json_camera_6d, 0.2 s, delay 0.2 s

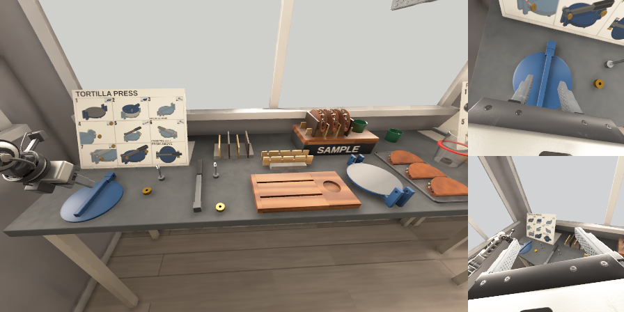R 140 -149 149, -65 -28 70, 75 -37 55, 110. L -451 82 498, -1 41 91, 100 -1 2, 50. Base. Head -2 36. Camera 437, 0 -81 -58
{"right": {"position": [0.140, -0.149, 0.149], "rotation": [-0.106, -0.884, -0.454, 0.750, -0.371, 0.547], "gripper": 0.110}, "left": {"position": [-0.451, 0.082, 0.498], "rotation": [-0.017, -0.911, 0.412, 1.000, -0.011, 0.018], "gripper": 0.050}, "base": [0.000, 0.000, 0.000], "head": [-0.037, 0.620]}

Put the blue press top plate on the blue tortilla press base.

{"right": {"position": [0.140, -0.149, 0.149], "rotation": [-0.107, -0.885, -0.454, 0.750, -0.371, 0.547], "gripper": 0.110}, "left": {"position": [-0.451, 0.104, 0.523], "rotation": [-0.017, -0.911, 0.412, 1.000, -0.011, 0.018], "gripper": 0.050}, "base": [0.000, 0.000, 0.000], "head": [-0.037, 0.620]}
